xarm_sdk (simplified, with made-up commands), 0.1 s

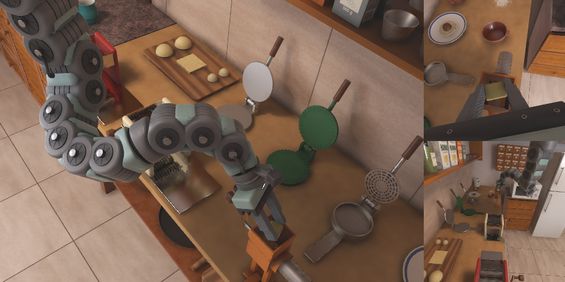R 432 -479 271, 30 -45 -84, -83 -56 0, 39. Base. Camera 49 -804 1065, 35 58 -74, 88 -47 5
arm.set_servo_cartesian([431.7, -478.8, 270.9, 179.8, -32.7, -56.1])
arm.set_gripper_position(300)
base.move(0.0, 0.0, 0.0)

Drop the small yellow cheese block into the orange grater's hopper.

arm.set_servo_cartesian([431.8, -478.8, 267.2, 179.9, -32.9, -56.1])
arm.set_gripper_position(416)
base.move(0.1, 0.0, 0.0)
